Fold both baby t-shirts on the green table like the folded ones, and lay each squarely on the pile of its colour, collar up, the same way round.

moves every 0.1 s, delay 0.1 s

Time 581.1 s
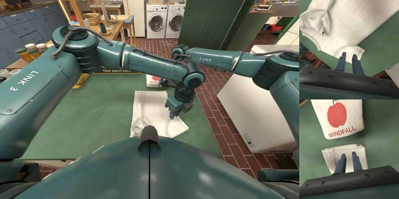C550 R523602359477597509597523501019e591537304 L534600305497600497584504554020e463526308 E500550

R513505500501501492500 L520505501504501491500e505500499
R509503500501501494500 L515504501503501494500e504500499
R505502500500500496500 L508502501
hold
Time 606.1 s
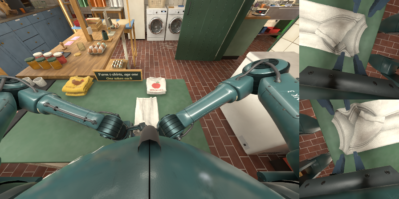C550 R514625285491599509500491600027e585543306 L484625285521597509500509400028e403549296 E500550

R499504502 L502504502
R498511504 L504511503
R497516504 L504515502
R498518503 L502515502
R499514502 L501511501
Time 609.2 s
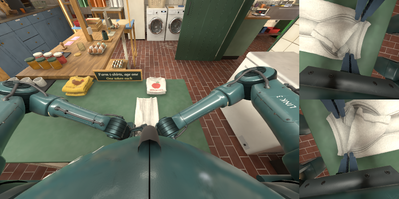C550 R513634288491599509500491600004e584549306 L486633288521597508500509400003e405554297 E500550

hold
R501502501
hold
R501503501499500499490
hold
R500503501500500500500
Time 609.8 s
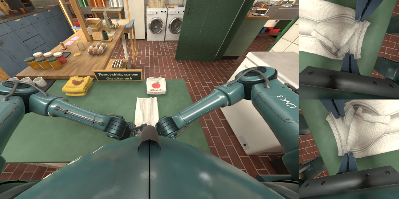C550 R513635289491599508500492600003e584549306 L486633288521597508500509400003e405554297 E500550

hold
R501502501
L499502502
R501503501
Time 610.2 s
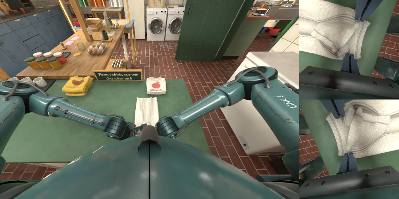C550 R513634289490599509500491600003e584549306 L486633288521597508500509400003e405554297 E500550

hold
L500503501
hold
hold
hold
hold
L499502501
hold
L500503501
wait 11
L499502501
hold
L500503501
hold
hold
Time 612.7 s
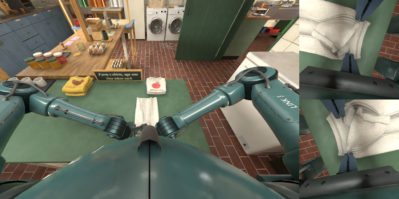C550 R513635289490599509500491600003e584549306 L486633288521597508500509400003e405554297 E500550

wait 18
R501498502 L499497501
R501491504 L498491502
R501483507 L499484506
R501478509 L500478509
R500476512 L500476513
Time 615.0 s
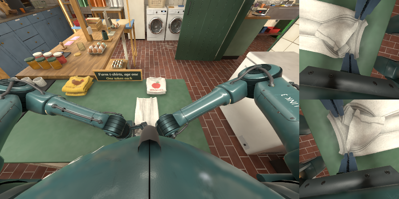C550 R514629291491599509500491600003e586544306 L486628290521597508500509400002e404550297 E500550

R500477515 L500477514
R500478516499500500500 L500478516499500500500
R500479517 L500478517
R500479517 L500478517
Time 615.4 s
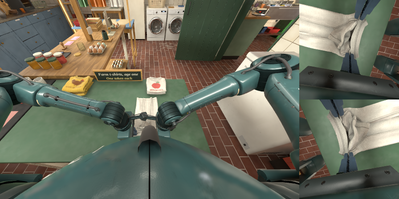C550 R514620297491599508500492600003e589537305 L486618296521597508500508400002e402542297 E500550

R499480517e504484499 L500480517499500500500e500483501
R500484514e501485499 L500484514
R500488510499500500500 L500488510
R500494505 L500494505
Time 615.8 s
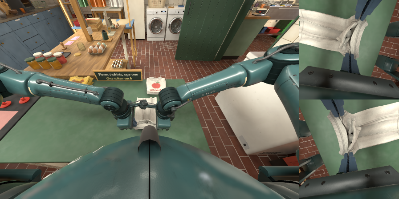C550 R514612303491599508500492600003e590531305 L486611302521598507500507400002e402537297 E500550

hold
hold
hold
R500500500
L500501500
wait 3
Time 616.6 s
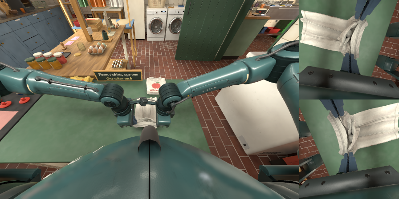C550 R514611304491599507500493600003e590531304 L486610303521598507500507400002e402537297 E500550

R500497504 L500497504
R500493509 L500493509
R500489516499500500500 L500489515499499500500
R500487520 L500487519498499499500
R500488522498500500500 L500487522498500499500
